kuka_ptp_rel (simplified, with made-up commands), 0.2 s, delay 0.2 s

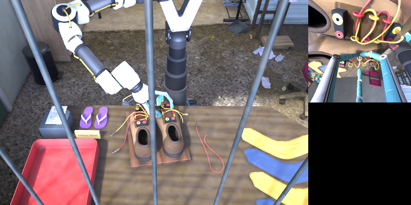R joints 92 63 -113 98 -66 54 39, 489 -181 906, 0 46 -89, -96 26 14, 37, tips 0 -4 200, 7 7 201, -52 30 200. Torso joints 397. Base. Camera 1298 -305 1835, -69 8 -72, 14 99 -2

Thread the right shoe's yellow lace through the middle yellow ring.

GRIP(41.3)
SET_thumb({thumb_x 0.0, thumb_y -5.7, thumb_z 0.1})
SET_index({index_x -1.1, index_y -4.7, index_z -3.0})
